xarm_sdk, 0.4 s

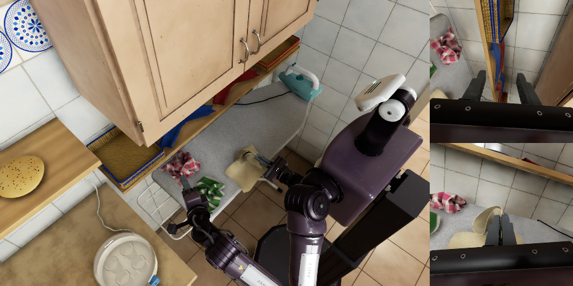R 395 34 1013, 100 9 -1, 9 -93 35, 3. L 399 420 1243, 91 -33 -26, 24 -9 97, 51. Base. Camera -28 653 2140, 44 -38 -81, -67 -74 -2
right.set_servo_cartesian([394.7, 33.6, 1012.9, 91.0, -69.3, 94.4])
right.set_gripper_position(19)
left.set_servo_cartesian([399.3, 419.7, 1242.7, 105.0, 0.2, 70.1])
left.set_gripper_position(390)
base.move(0.0, 0.0, 0.0)

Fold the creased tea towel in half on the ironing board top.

right.set_servo_cartesian([405.8, 9.6, 1031.6, 82.1, -78.0, 103.0])
right.set_gripper_position(0)
base.move(0.0, -0.1, 0.0)
